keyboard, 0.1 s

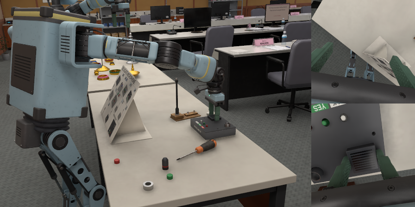R 261 553 1381, 1 100 0, -28 0 96, 49. L -203 144 1822, 0 100 0, 70 0 -71, 110. Base. Camera 608, -1 33 94, 100 4 0

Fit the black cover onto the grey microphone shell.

R> x10
